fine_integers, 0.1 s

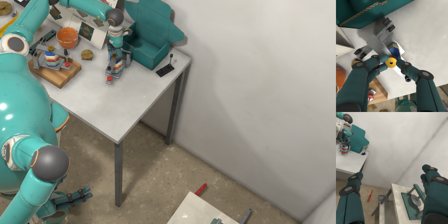R 155 -370 347, 90 42 -9, 40 -76 52, 126, tips 0 -75 146, 12 74 147, -12 74 147. L 457 317 117, 0 0 -100, 20 -98 0, 15, tips 0 17 145, 12 -15 146, -12 -16 146. Base. Camera 143 -971 1629, 25 51 -83, 95 -31 10
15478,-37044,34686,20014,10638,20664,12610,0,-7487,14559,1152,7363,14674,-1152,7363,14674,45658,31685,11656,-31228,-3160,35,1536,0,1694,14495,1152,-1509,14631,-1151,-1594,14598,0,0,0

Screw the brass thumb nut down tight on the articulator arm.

15492,-37019,34693,20015,10641,20657,12610,0,-7487,14559,1151,7360,14675,-1152,7360,14675,45562,31683,11356,-30892,5016,25,37,0,-390,13589,1152,84,14024,-1151,-27,14004,-1,4,-3
